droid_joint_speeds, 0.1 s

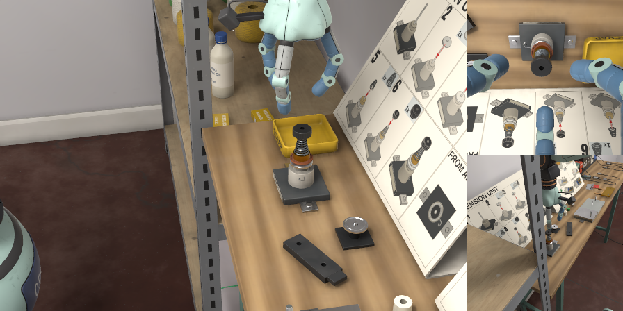R joints 5 6 93 1 69 -65, 446 -38 170, 0 0 -100, 50 86 0, 57, tips 0 -43 147, 29 17 147, -29 17 147. Torso joints 157. Camera 222 -965 703, 12 82 -56, 99 -16 -3

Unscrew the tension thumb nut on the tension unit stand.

[0.00, 0.00, 0.00, 0.00, 0.00, 0.00, 0.68, 0.000, 0.036, 0.000, -0.029, -0.017, 0.000, 0.029, -0.017, 0.000, 0.000]
